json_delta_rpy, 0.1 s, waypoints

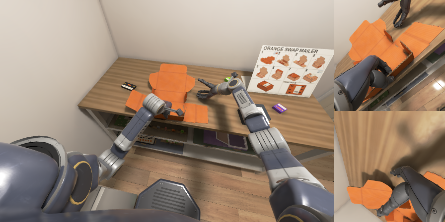R 738 -73 86, 39 91 -10, 20 -18 -96, 96, tips 15 -19 120, 21 110 123, 4 112 122, -12 113 119, -28 110 98. L 490 95 47, -5 1 -100, -99 14 5, 0, tips 16 -41 124, 21 -55 124, 4 -53 123, -12 -49 120, -28 -53 109. Base. Head 12 53. Camera 104 14 615, 59 12 -80, 20 -98 0

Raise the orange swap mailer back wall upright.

{"right": {"position": {"x": 5.1, "y": 17.2, "z": -2.0}, "rotation": {"roll": -0.2, "pitch": 0.0, "yaw": 0.0}, "thumb": {"thumb_x": 1.0, "thumb_y": 0.4, "thumb_z": -0.3}, "index": {"index_x": 0.2, "index_y": 4.1, "index_z": -2.2}, "middle": {"middle_x": 0.1, "middle_y": -0.3, "middle_z": 0.5}, "ring": {"ring_x": 0.1, "ring_y": -0.4, "ring_z": -0.1}, "little": {"little_x": 0.0, "little_y": -0.1, "little_z": 0.1}}, "left": {"position": {"x": -0.5, "y": 0.5, "z": -8.5}, "rotation": {"roll": 0.2, "pitch": 1.1, "yaw": 0.5}, "thumb": {"thumb_x": 2.1, "thumb_y": -27.5, "thumb_z": -14.2}, "index": {"index_x": -0.5, "index_y": 14.1, "index_z": -5.8}, "middle": {"middle_x": 0.6, "middle_y": 4.7, "middle_z": -2.0}, "ring": {"ring_x": 0.4, "ring_y": 0.4, "ring_z": -0.3}, "little": {"little_x": 0.1, "little_y": 0.0, "little_z": 0.0}}, "head": {"pan": 0.6, "tilt": -0.1}}
